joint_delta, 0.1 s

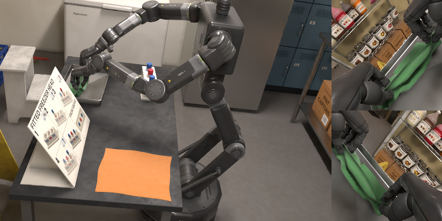R joints 76 28 -97 75 -133 41 -128, 619 -105 58, 10 2 -100, 95 29 10, 1, tips 15 30 124, 20 45 124, 4 47 125, -12 47 122, -28 49 110. L joints 47 13 -42 69 30 -58 11, 627 66 57, 10 -4 -99, -91 39 -10, 0, tips 15 -38 126, 21 -54 126, 4 -52 127, -13 -47 122, -27 -49 110. Torso joints 388. Base. Camera 388 1679 1033, -11 -83 -55, -99 3 14

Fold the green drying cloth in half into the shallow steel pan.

R484516498540472512532499t500507498i500498499m500498499l500500500 L474521484543495494527499t501488496i499508497m500505497r500500500l500500500 B500500500
